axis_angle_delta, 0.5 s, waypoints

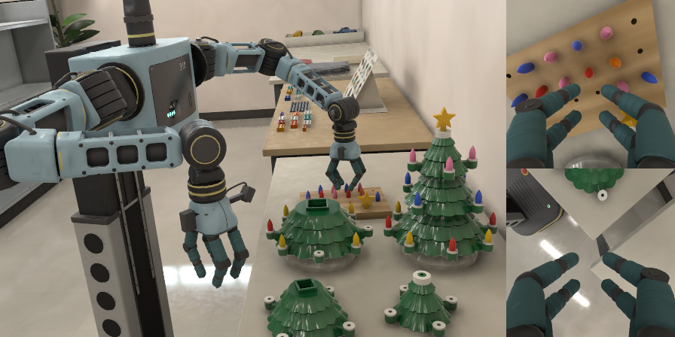R 346 -366 965, 0 0 -100, 87 -50 0, 26, tips 19 -21 131, 19 21 131, -19 21 131, -19 -21 131. L 442 355 837, 1 0 -100, 99 -11 1, 22, tips 18 19 131, 19 -19 131, -19 -19 131, -19 19 131. Base. Camera 679 -1049 1406, -33 88 -33, 94 32 -9

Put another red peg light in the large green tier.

right position: 0.0 0.0 0.0; gripper: 2.6; thumb: 0.0 0.0 0.0; index: 0.0 0.0 0.0; middle: 0.0 -0.1 0.0; ring: 0.0 0.1 0.0
left position: -0.1 1.0 -3.5; rotation: 0.80 0.53 0.30 0.3; gripper: 2.3; thumb: 0.0 0.0 0.0; index: 0.0 -0.1 0.0; middle: 0.0 0.1 0.0; ring: 0.0 0.0 0.0
base: 0.0 0.0 0.0
